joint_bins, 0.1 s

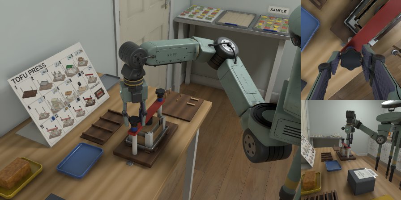R joints 52 114 -73 106 -62 98 107, 657 55 176, 0 0 -100, -73 -69 0, 42. Torso joints 599. Base. Camera 235 795 802, 37 -76 -54, -89 -45 1

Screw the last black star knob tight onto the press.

128 128 128 128 128 128 128 106 128 128 128 128
